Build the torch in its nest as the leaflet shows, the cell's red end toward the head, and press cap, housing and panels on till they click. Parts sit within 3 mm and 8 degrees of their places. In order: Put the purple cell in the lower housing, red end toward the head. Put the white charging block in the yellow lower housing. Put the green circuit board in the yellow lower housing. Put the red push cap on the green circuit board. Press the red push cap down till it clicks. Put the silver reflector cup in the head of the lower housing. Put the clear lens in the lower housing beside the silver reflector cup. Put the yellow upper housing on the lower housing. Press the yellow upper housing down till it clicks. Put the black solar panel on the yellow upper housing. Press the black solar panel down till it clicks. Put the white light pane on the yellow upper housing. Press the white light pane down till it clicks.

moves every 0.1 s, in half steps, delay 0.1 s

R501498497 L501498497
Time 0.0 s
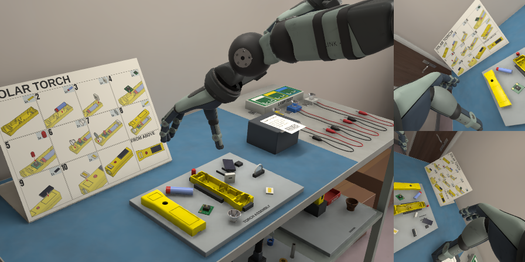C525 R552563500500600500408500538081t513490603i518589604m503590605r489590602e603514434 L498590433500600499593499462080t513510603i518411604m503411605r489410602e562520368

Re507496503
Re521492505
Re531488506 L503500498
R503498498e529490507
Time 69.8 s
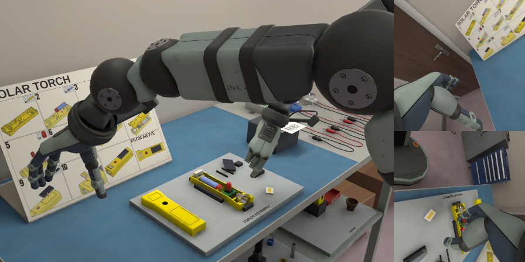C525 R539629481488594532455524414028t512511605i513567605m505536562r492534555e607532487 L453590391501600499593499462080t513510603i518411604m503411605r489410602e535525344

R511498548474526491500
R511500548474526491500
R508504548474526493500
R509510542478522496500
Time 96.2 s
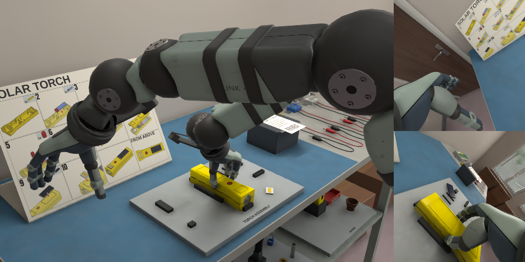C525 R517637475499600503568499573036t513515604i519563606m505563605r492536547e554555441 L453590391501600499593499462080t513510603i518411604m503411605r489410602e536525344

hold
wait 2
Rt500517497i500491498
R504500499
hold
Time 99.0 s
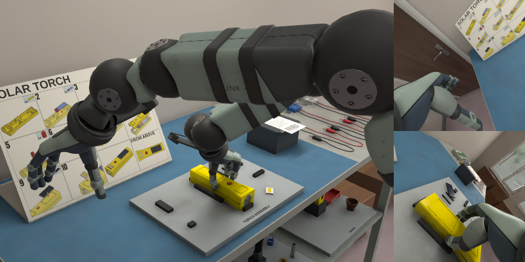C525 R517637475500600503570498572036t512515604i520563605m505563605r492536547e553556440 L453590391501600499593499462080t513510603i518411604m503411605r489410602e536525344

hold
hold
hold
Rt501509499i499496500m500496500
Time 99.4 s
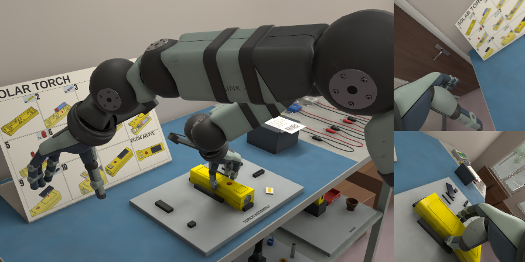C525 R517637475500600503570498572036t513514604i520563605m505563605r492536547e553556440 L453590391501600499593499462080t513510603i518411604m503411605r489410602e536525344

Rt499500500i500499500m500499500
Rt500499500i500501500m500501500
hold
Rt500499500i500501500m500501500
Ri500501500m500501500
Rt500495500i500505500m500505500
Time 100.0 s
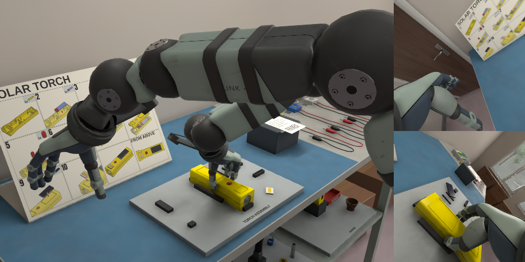C525 R517637475500600503570498572040t512512604i520565605m505565605r492536547e553557440 L453590391501600499593499462080t513510603i518411604m503411605r489410602e536525344

Ri500506500m500506500r500499504
Rr500498505
Rt500499500i500502500m500502500r500498506
Rr500499505
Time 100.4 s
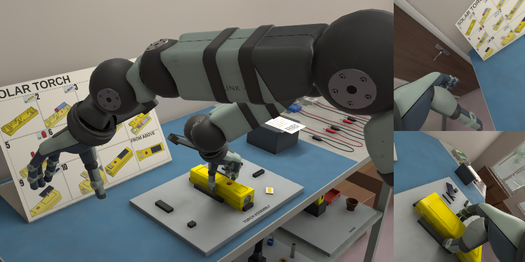C525 R517637475500600503570498572050t512508604i520570605m505571605r492534552e553557440 L453590391501600499593499462080t513510603i518411604m503411605r489410602e536525344

hold
R503496501
R503488501
R504480499
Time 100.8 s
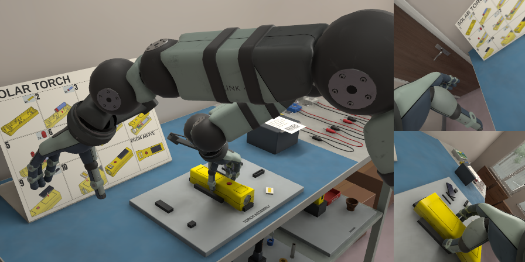C525 R517637475500600503570498572050t512508604i520570605m505571605r492534555e553557440 L453590391501600499593499462080t513510603i518411604m503411605r489410602e536525344

R506476498
R508478497499500498500
R511486495495500496500
R510494493
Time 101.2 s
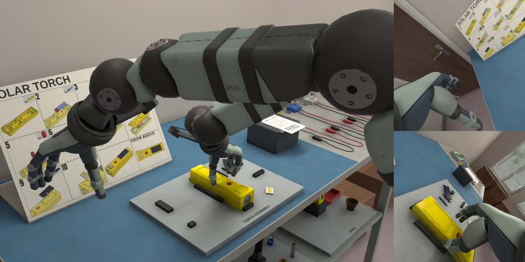C525 R518632474501600502570498572050t512508604i520570605m505571605r492534555e554554439 L453590391501600499593499462080t513510603i518411604m503411605r489410602e536525344

R506498498497498499500
R504498499
hold
Rt500504500i500497500m500497500
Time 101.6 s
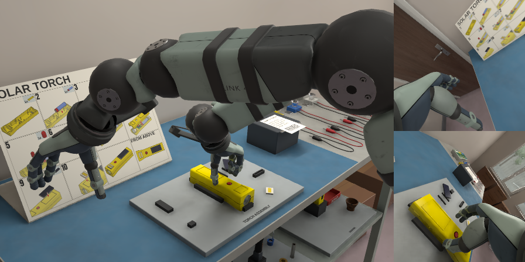C525 R519632474502600500569498572050t512508604i520570605m505571605r492534555e555553440 L453590391501600499593499462080t513510603i518411604m503411605r489410602e536525344

Rt500507500i500493500m500493500
Rt500510500i500490500m500490500
Rt500511500i500489500m500489500
Rt500511500i500489500m500489500
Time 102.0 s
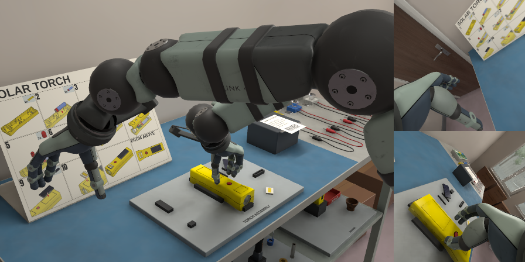C525 R519632474502600501569498572035t512515605i520563605m505563605r492534555e555553439 L453590391501600499593499462080t513510603i518411604m503411605r489410602e536525344

Rt500509500i500495500m500495500
Rt500503500i500495500m500495500
Rt500503500i500497500m500497500
Rt501509497i499493498m500494498
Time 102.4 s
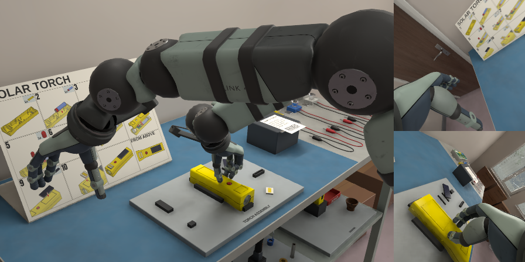C525 R519632474502600501569498572018t512524605i520554606m505554605r492534555e555553439 L453590391501600499593499462080t513510603i518411604m503411605r489410602e536525344

Rt500501500i500499500m500499500
R503502501t501505498i500497499m500498499
R503506501t501513496i499494498m500494498r500500498
R504510499t500499500i499500500m501500500r500500501
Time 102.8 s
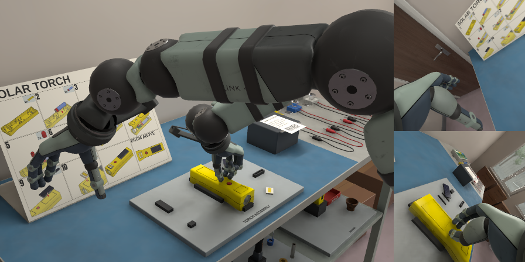C525 R518633474502600501569498572005t513532603i520549604m505550604r492534555e554553440 L453590391501600499593499462080t513510603i518411604m503411605r489410602e536525344

R503514498t499495502i500503501m500502501r500500501
R505518497i501506502
R506526494t499491503i501507502m500504502
R506532494t499490503i502508503m500505502
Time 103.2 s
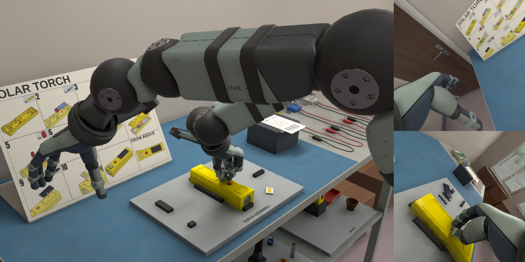C525 R519633474501600502569498572002t514534602i519547604m505549604r492534556e554554440 L453589391500600499593499462080t513510603i518411604m503411605r489410602e535525344

R504534495t499488504i502509503
R506536494t498486504i502510503m500505503
Rt498485503i502511503m500506503
R504536495t498482503i502511503
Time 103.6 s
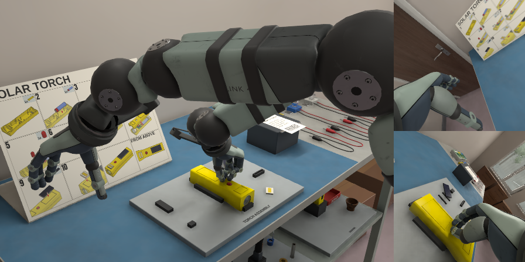C525 R519633473500600503570498572002t514535602i519547604m505550604r492534556e554554440 L453589391500600500593499462080t513510603i518411604m503411605r489410602e535525344

Rt497481503i502512503m501506503
R504532495t497480504i502514504m501507504
R503524498t497480504i502515504m501508504
R504512499t498480504
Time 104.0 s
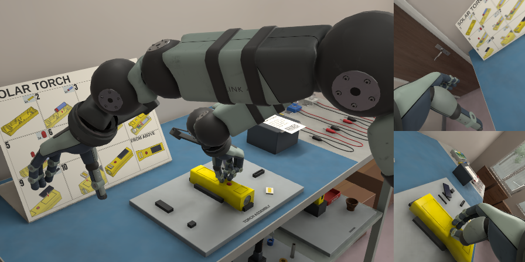C525 R518633473500600502570498572009t513529604i520550605m505551605r492534556e554554440 L453590391501600499593499462080t513510603i518411604m503411605r489410602e535525344

R504496502t498481503i502514503m500507504
R505482504t499480501i501515501m500509502
R505472504t501497499i500514499m500512501
R504472499i499503498m500508498
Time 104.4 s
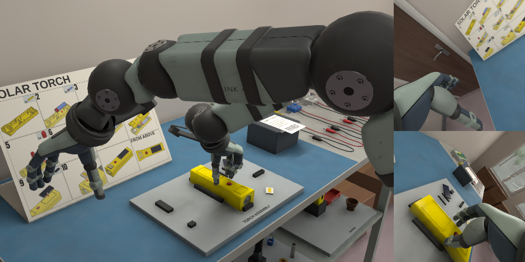C525 R518630474502600501569498572041t511510606i521566607m506561608r492534556e555552439 L452590391501600499593499462080t513510603i518411604m503411605r489410602e536525344

Rt501502498i499500498m500506497
Rt501497499i499501499m500505498
R503500501t501492499i500506499m500508499
Rt500491500i500509500m500509500
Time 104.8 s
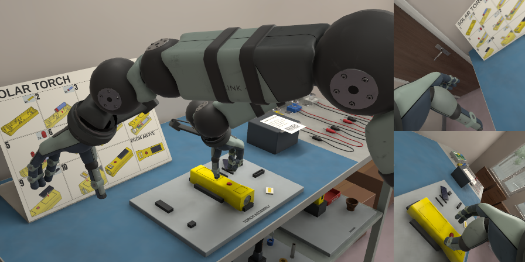C525 R518628474502600501569498572044t512511605i520568605m506568605r492534556e555551438 L453590391501600499593499462080t513510603i518411604m503411605r489410602e536525344

Rt500493500
hold
hold
hold
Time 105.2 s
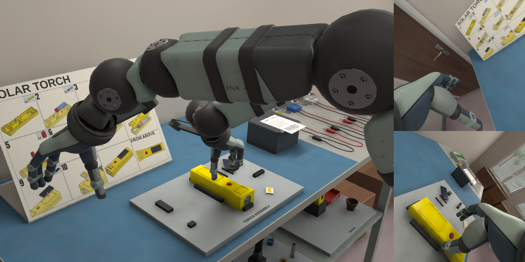C525 R519628474502600501569498572060t513503605i520576605m506575605r492534556e555551438 L453590391501600499593499462080t513510603i518411604m503411605r489410602e536525344

Rt500499500
Rt500496500i498504500m499491499
Rt500492500i495509500m498471485
Rt500489499i494512499m499465469
Rt500490498i494509498m501472464
Rt500494499m501488474
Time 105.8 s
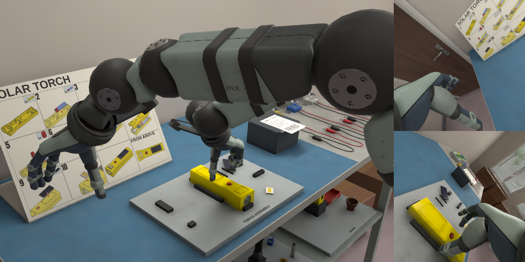C525 R519628474502600501569498572058t512494604i515586605m504543584r492534556e555551438 L453590391501600499593499462080t513510603i518411604m503411605r489410602e536525344

hold
Ri500501500m500499494
Rm500500496
Ri500498501
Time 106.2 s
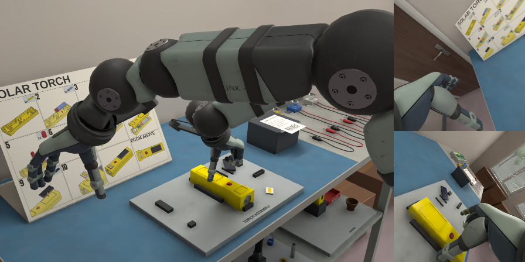C525 R518628474502600501569498572061t512490603i513589604m505536564r492534556e555551438 L453590391501600499593499462080t513510603i518411604m503411605r489410602e536525344

R505500504500502500500t500503501i500491501
R506500508500506500500t500507501i500489497
R506500520498514501500t500509499i500490494e494512499
R510500532497522499500t500510494i500492490
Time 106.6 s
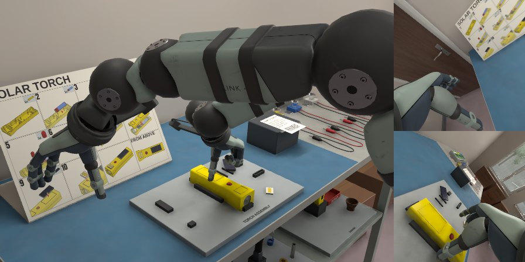C525 R519628475502600500572499570051t512494604i513578603m505537562r492534556e555552439 L453590391501600499593499462080t513510603i518411604m503411605r489410602e536525344

R513498542497528499500t500511489i500492490
R515500548496532501500t500511488i500491493
R515500550497534502500t500510491i500496496
R516500552497534502500t500504496i500497499
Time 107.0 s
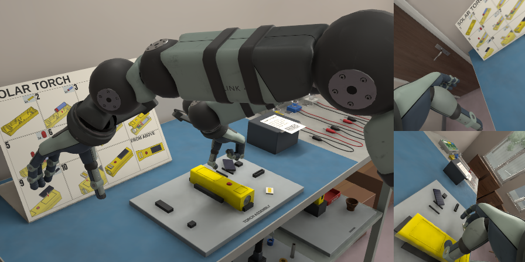C525 R521628484501600497585500553031t513508594i513568592m505537562r492534556e553558442 L453590391501600499593499462080t513510603i518411604m503411605r489410602e536525344

R517500551497534502500t500503498i500497499
R516502549497536502500i500499499
R515514550497536502500t501507499i501494499m500500499r500500499
R516530549497534502500t500501500i500499500m501500500r500500499
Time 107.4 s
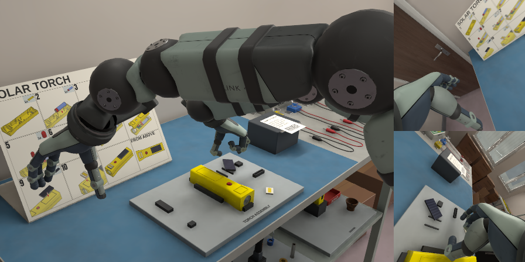C525 R523629495498600495596503528026t513513591i513565591m505537562r492534556e552566450 L453590391501600499593499462080t513510603i518411604m503411605r489410602e536525344

R515542543498530501500t500504500i500496500
R512548533499524503500t500499500i500501500m500500501r500500501
R509540520499514503500i500501500r500500501
R506524508499508503500
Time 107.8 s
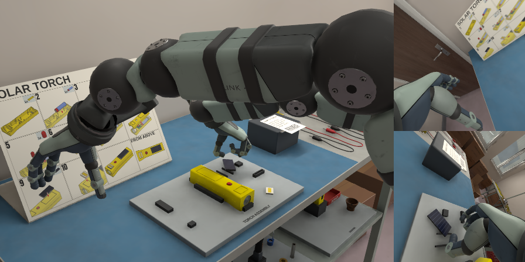C525 R525638503496600494600504508021t513516590i514563591m505537562r492534555e553576459 L453590391501600499593499462080t513510603i518411604m503411605r489410602e536525344

R506510501
R504504499
R503500498
hold
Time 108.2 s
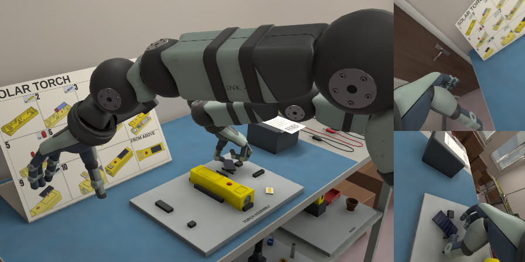C525 R525641504495600494600505506023t513515590i514564591m505537563r492534556e553578459 L453590391501600499593499462080t513510603i518411604m503411605r489410602e536525344

hold
hold
hold
hold
R503498498
hold
hold
R503498498
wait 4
R503502498
R504508495
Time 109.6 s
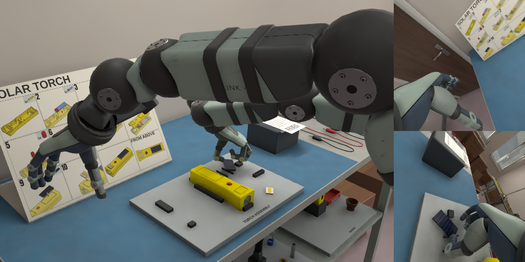C525 R525640504495600494600505506023t513515590i514564591m505537563r492534556e553578459 L453590391501600499593499462080t513510603i518411604m503411605r489410602e536525344

R504514495
R502518496
R501514497
R503508498
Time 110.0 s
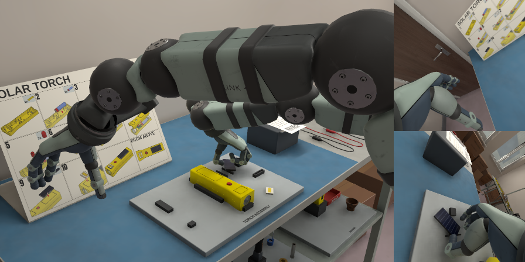C525 R524643503495600494600505506023t513515590i514564591m505537563r492534556e553579459 L453590391501600499593499462080t513510603i518411604m503411605r489410602e536525344

hold
R503500498
R503500498
Rt500503500i500497500
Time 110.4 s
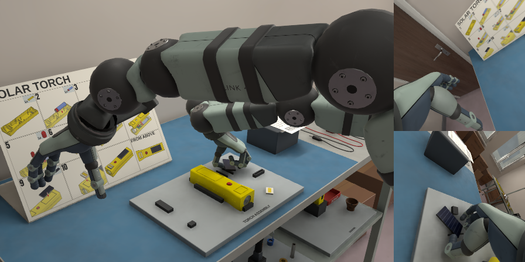C525 R524645503495600494600505506023t513515590i514564591m505537563r492534556e553581459 L453590391501600499593499462080t513510603i518411604m503411605r489410602e536525344

Rt501504500i501495500
Rt501504500
Ri501496500
Rt500503500i500496501
Ri500496501
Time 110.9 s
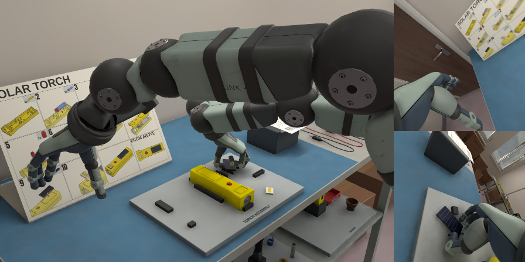C525 R524645503495600494600505506016t514519590i515558591m505537563r492534556e553581459 L453590391501600499593499462080t513510603i518411604m503411605r489410602e536525344

Rt500503500i500495500
Rt500499500i500499499m500500499
Rt500502499i500497498m500500498r500500498
Rm500500497
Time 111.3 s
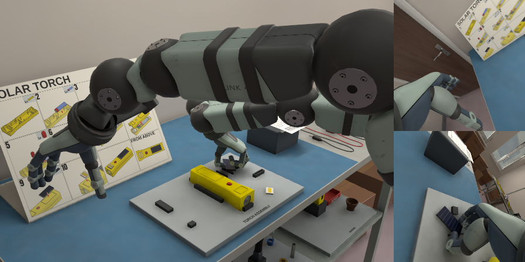C525 R524645503495600494600505506015t514519591i514556592m505537562r492534556e553581459 L453590391501600499593499462080t513510603i518411604m503411605r489410602e536525344

R503498498t501505499i501496499r500500497
R503496498i501495499m500500497
R504492499i501494498r500500498
R504486499t500505498m500500497r500500498
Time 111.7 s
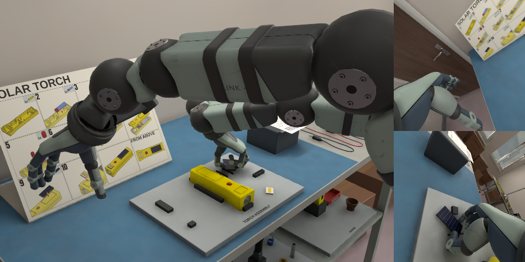C525 R524644503495600494600505506014t514520591i515556592m505537559r492534553e553580459 L453590391501600499593499462080t513510603i518411604m503411605r489410602e536525344

R503478498
R503470498i501494498m500500497r500500498
R503470498
R503476498m500500498r500500498
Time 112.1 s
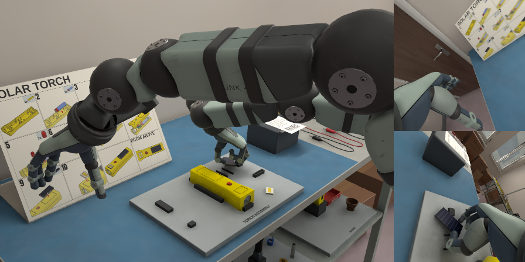C525 R524640503495600494600505506014t514520591i514556592m505537556r492534551e553577459 L453590391501600499593499462080t513510603i518411604m503411605r489410602e536525344

R503486498m500500498r500501498
hold
hold
Rm500501499r500501499
